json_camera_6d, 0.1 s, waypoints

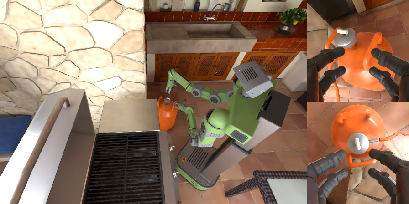R 182 -123 1606, -2 64 77, -52 65 -56, 35, tips 19 -26 147, 18 25 147, -18 26 147, -18 -25 146. L 265 29 1600, -35 -23 91, 89 21 39, 41, tips 18 28 146, 18 -29 147, -18 -29 147, -18 28 146. Camera 1860, 2 -64 -77
{"right": {"position": [0.182, -0.123, 1.606], "rotation": [0.854, 0.410, -0.319, -0.519, 0.650, -0.556], "gripper": 0.035, "thumb": [0.019, -0.026, 0.147], "index": [0.018, 0.025, 0.147], "middle": [-0.018, 0.026, 0.147], "ring": [-0.018, -0.025, 0.146]}, "left": {"position": [0.265, 0.029, 1.600], "rotation": [0.281, -0.950, -0.135, 0.895, 0.209, 0.395], "gripper": 0.041, "thumb": [0.018, 0.028, 0.146], "index": [0.018, -0.029, 0.147], "middle": [-0.018, -0.029, 0.147], "ring": [-0.018, 0.028, 0.146]}}

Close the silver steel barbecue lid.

{"right": {"position": [0.182, -0.136, 1.590], "rotation": [0.858, 0.402, -0.319, -0.513, 0.654, -0.557], "gripper": 0.034, "thumb": [0.018, -0.025, 0.147], "index": [0.018, 0.025, 0.146], "middle": [-0.018, 0.025, 0.146], "ring": [-0.018, -0.025, 0.146]}, "left": {"position": [0.266, 0.017, 1.585], "rotation": [0.281, -0.950, -0.134, 0.894, 0.209, 0.395], "gripper": 0.041, "thumb": [0.018, 0.029, 0.146], "index": [0.018, -0.028, 0.146], "middle": [-0.018, -0.028, 0.146], "ring": [-0.018, 0.028, 0.146]}}
